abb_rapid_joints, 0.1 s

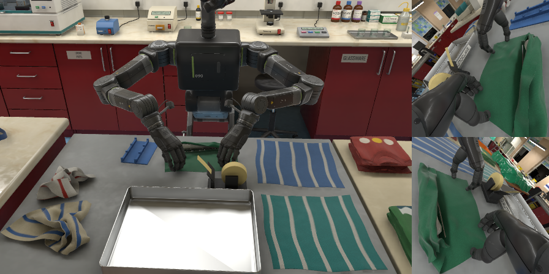R joints 85 35 -71 83 81 -59 -8, 620 -100 816, 2 2 -100, 61 79 3, 51, tips 15 14 124, 21 80 125, 4 80 125, -12 80 121, -27 83 110. L joints 87 38 -76 93 70 -58 15, 599 97 815, 2 -2 -100, -76 65 -3, 50, tips 15 -14 124, 21 -80 126, 4 -80 126, -13 -80 122, -28 -82 110. Torso joints 170. Base. Camera 1634 68 1520, -86 -4 -51, -5 100 0
T_ROB_R: MoveAbsJ [85.3,34.7,-71.2,82.6,81.1,-59.4,-8.4], vmax, fine, tool0;
T_ROB_R: g_MoveTo 51.0;
T_ROB_R: Set_thumb [14.9,13.7,124.2];
T_ROB_R: Set_index [20.9,79.7,125.0];
T_ROB_R: Set_middle [3.8,79.6,125.2];
T_ROB_R: Set_ring [-12.5,79.9,121.3];
T_ROB_R: Set_little [-27.4,82.8,109.7];
T_ROB_L: MoveAbsJ [87.2,37.9,-76.3,92.9,70.1,-58.2,15.2], vmax, fine, tool0;
T_ROB_L: g_MoveTo 50.5;
T_ROB_L: Set_thumb [15.0,-14.2,124.1];
T_ROB_L: Set_index [21.3,-79.5,125.5];
T_ROB_L: Set_middle [4.2,-79.9,125.6];
T_ROB_L: Set_ring [-12.5,-80.1,121.8];
T_ROB_L: Set_little [-27.8,-82.4,109.7];
Set_torso [169.6];
Set_base [0.0,0.0,0.0];

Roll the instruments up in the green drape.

T_ROB_R: MoveAbsJ [84.8,34.7,-71.3,82.6,80.9,-59.0,-8.4], vmax, fine, tool0;
T_ROB_R: g_MoveTo 51.1;
T_ROB_R: Set_thumb [14.9,13.9,124.4];
T_ROB_R: Set_index [20.9,79.9,125.1];
T_ROB_R: Set_middle [3.9,79.7,125.1];
T_ROB_R: Set_ring [-12.4,79.7,121.4];
T_ROB_R: Set_little [-27.3,82.8,109.7];
T_ROB_L: MoveAbsJ [86.8,37.9,-76.4,92.7,69.9,-57.7,15.1], vmax, fine, tool0;
T_ROB_L: g_MoveTo 52.1;
T_ROB_L: Set_thumb [14.9,-12.5,124.3];
T_ROB_L: Set_index [21.3,-79.7,125.5];
T_ROB_L: Set_middle [4.2,-80.0,125.6];
T_ROB_L: Set_ring [-12.5,-80.3,121.9];
T_ROB_L: Set_little [-27.7,-82.6,109.7];
Set_base [0.0,-0.1,0.0];
